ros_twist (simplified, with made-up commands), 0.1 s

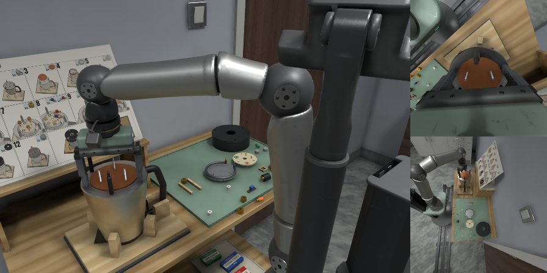R 371 266 206, 1 -1 -100, 49 87 0, 110. Base. Camera -241 482 620, 70 -56 -45, -63 -78 0

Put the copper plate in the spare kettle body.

twist: {linear: {x: -0.001, y: -0.034, z: 0.159}, angular: {x: 0.01, y: 0.01, z: -0.09}}
gripper: {position: 0.110}
cmd_vel: {linear: {x: 0.000, y: 0.000}, angular: {z: 0.00}}
